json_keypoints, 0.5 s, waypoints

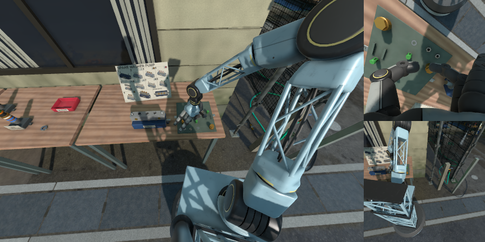R 512 261 931, -1 0 -100, -73 69 1, 20, tips 0 -23 157, 30 123 158, 0 21 160, -30 125 157. Base. Camera 10 220 1627, 56 13 -82, 23 -97 0
{"arm": {"points": [513.4, 260.7, 1050.6, 527.0, 247.1, 930.4, 497.7, 274.8, 930.7], "thumb": [0.0, -23.0, 157.4], "index": [30.3, 123.3, 158.3], "middle": [0.0, 20.6, 159.9], "ring": [-30.3, 125.0, 156.6]}, "base": [0.0, 0.0, 0.000]}

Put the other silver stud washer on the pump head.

{"arm": {"points": [519.4, 213.9, 974.6, 535.6, 202.9, 854.4, 501.1, 225.6, 854.8], "thumb": [0.0, -22.9, 157.5], "index": [30.3, 125.2, 156.5], "middle": [0.0, 20.7, 159.8], "ring": [-30.3, 124.3, 157.6]}}
